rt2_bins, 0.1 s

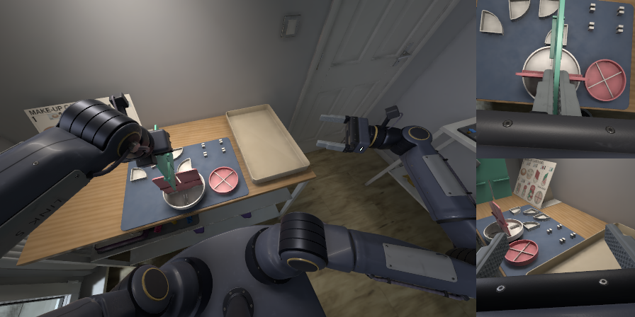R 323 -406 324, 62 78 -13, 79 -61 6, 110. L 375 106 340, 53 0 -85, 0 -100 0, 5. Base. Camera 40 -24 689, 56 -18 -81, -30 -95 0

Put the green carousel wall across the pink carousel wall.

0 128 128 128 128 128 128 0 128 128 119 128 128 128 255 128 128 128
